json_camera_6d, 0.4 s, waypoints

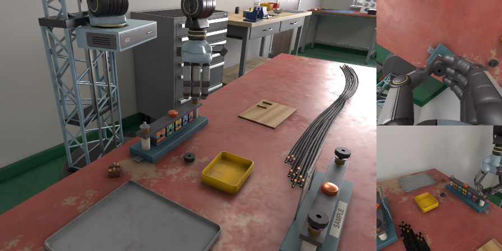R 24 -118 983, -3 90 43, 2 43 -90, 27, tips 0 -26 175, 30 18 177, 0 25 178, -30 20 177. Camera 477, 3 -88 -47
{"arm": {"position": [0.024, -0.118, 0.983], "rotation": [0.999, 0.015, 0.031, 0.022, 0.427, -0.904], "gripper": 0.027, "thumb": [0.000, -0.026, 0.175], "index": [0.030, 0.018, 0.177], "middle": [0.000, 0.025, 0.178], "ring": [-0.030, 0.020, 0.177]}}

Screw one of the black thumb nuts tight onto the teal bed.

{"arm": {"position": [0.021, -0.117, 0.983], "rotation": [0.663, 0.364, -0.654, -0.746, 0.248, -0.618], "gripper": 0.012, "thumb": [0.000, -0.023, 0.175], "index": [0.030, 0.020, 0.177], "middle": [0.000, 0.019, 0.177], "ring": [-0.030, 0.021, 0.177]}}
